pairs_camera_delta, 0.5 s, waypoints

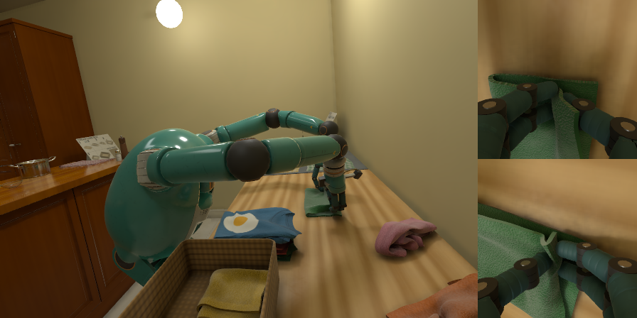R 315 154 851, 21 80 56, 11 55 -83, 3, tips 0 -14 144, 12 7 145, -12 7 146. L 345 116 1053, -2 98 22, 97 7 -22, 0, tips 0 9 145, 12 -8 146, -12 -8 146. Base. Camera 1156, -12 -98 -18

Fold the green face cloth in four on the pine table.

R: position x=+0 y=+4 z=-10 grip=+37 thumb thumb_x=+0 thumb_y=-16 thumb_z=+1 index index_x=+0 index_y=+22 index_z=+1 middle middle_x=+0 middle_y=+22 middle_z=+0 | L: position x=+8 y=-2 z=-2 rotation rx=+0.0 ry=+0.1 rz=+0.0 grip=+37 thumb thumb_x=+0 thumb_y=+19 thumb_z=+0 index index_x=+0 index_y=-19 index_z=+0 middle middle_x=+0 middle_y=-19 middle_z=+0 | base forward=+0 left=+0 turn_left=+0.0
